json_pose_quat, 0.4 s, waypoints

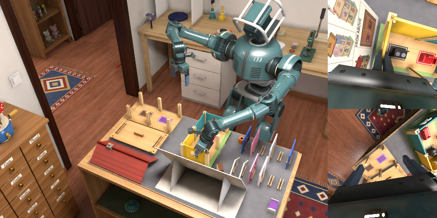R 400 -257 296, 0 1 -100, 18 98 1, 110. L 642 73 123, 9 -34 -94, -97 -25 0, 5. Base. Camera 1546 820 1419, -52 -56 -65, -69 72 -6
{"right": {"position": [0.400, -0.257, 0.296], "rotation": [0.001, -0.088, -0.996, -0.003], "gripper": 0.110}, "left": {"position": [0.642, 0.073, 0.123], "rotation": [0.108, 0.779, -0.602, 0.139], "gripper": 0.005}, "base": [0.000, 0.000, 0.000]}

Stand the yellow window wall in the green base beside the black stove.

{"left": {"position": [0.643, 0.074, 0.123], "gripper": 0.024}}
